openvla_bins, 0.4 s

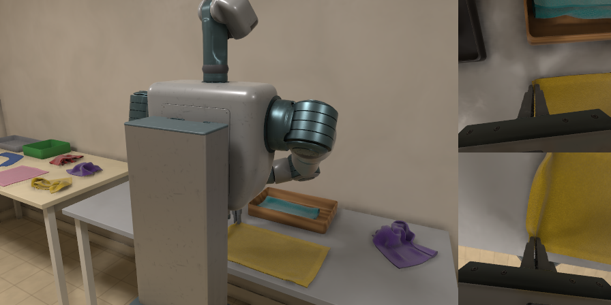R -60 362 1280, 2 96 27, 90 10 -42, 4. L 37 305 1473, 6 97 25, 90 5 -43, 4. Base. Camera 1532, 1 -96 -28

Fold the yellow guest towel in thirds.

144 107 113 131 127 131 0 146 105 110 133 126 138 0 128 128 128
